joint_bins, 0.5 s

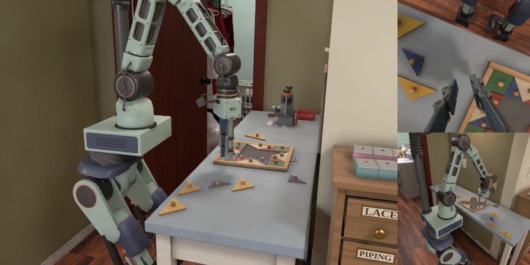R joints 6 13 -3 130 2 37 -46, 378 -52 65, 0 1 -100, -59 81 0, 28. Torso joints 337. Base. Camera 668 -1214 461, -30 92 -27, 95 31 0

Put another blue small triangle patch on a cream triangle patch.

160 146 107 106 140 133 127 51 128 128 128 128
